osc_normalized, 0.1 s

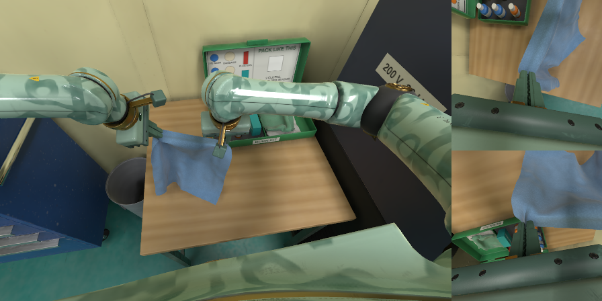R 444 -80 226, 24 -3 -97, 11 99 0, 2. L 472 95 264, 31 -29 -91, -93 11 -35, 2. Base. Head -11 56. Camera 105 -14 686, 55 -11 -83, -20 -98 0

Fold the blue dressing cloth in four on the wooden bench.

[0.011, -0.012, 0.092, 0.004, -0.052, 0.001, 0.92, 0.007, -0.010, 0.056, 0.008, -0.019, 0.004, 0.92, 0.000, 0.000, 0.000, 0.000, 0.000]
